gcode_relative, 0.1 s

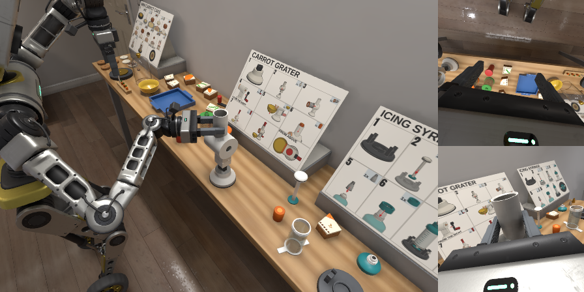R 562 -360 1086, 88 -47 0, -47 -88 0, 45. L 342 -2 1195, 0 0 -100, 0 100 0, 110. Base. Camera 238 -893 1558, 38 64 -67, 86 -51 0

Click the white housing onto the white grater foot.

T1 G91 G1 X0.0 Y0.1 Z-2.2 A0.0 B0.0 C0.0 S35.2
